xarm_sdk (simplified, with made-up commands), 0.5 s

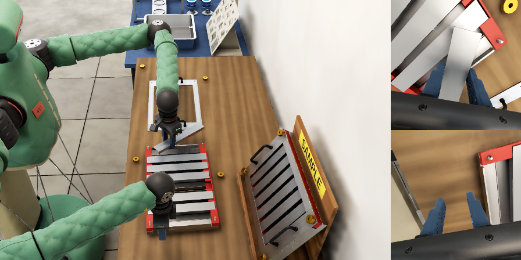R 661 -517 106, 0 0 -100, -7 100 0, 35. L 659 -88 89, 0 0 -100, -66 75 1, 36. Base. Camera 746 -1233 1154, 1 75 -66, 100 0 2
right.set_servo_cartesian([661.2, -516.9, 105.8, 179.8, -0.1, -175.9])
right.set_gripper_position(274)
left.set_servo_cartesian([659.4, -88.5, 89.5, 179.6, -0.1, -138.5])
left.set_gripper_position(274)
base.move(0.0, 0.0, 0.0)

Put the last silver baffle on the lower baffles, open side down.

right.set_servo_cartesian([661.4, -517.0, 105.9, 179.8, 0.0, -175.9])
left.set_servo_cartesian([650.6, -210.6, 87.4, 179.9, -1.0, -161.1])
left.set_gripper_position(212)
